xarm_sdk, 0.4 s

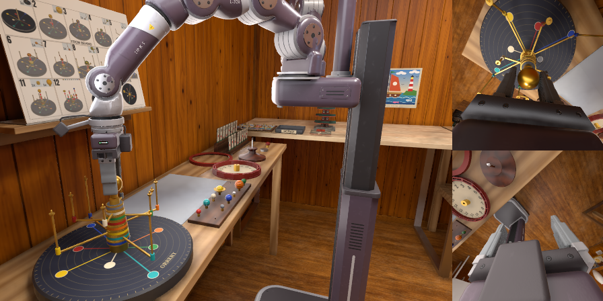R 177 -446 298, 0 0 -100, -47 -88 0, 94. L 408 563 195, 1 0 -100, 51 -86 0, 46. Base. Camera -37 1040 426, 33 -91 -24, -94 -34 0
right.set_servo_cartesian([177.2, -445.5, 297.5, 180.0, 0.1, -28.2])
right.set_gripper_position(850)
left.set_servo_cartesian([408.2, 563.3, 195.3, -180.0, -0.5, 30.9])
left.set_gripper_position(414)
base.move(0.0, 0.0, 0.0)

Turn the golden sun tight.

right.set_servo_cartesian([177.5, -446.0, 297.3, 180.0, 0.2, -28.2])
left.set_servo_cartesian([408.9, 563.0, 195.3, -180.1, -0.4, 30.0])
left.set_gripper_position(322)
base.move(-0.1, 0.0, 0.0)
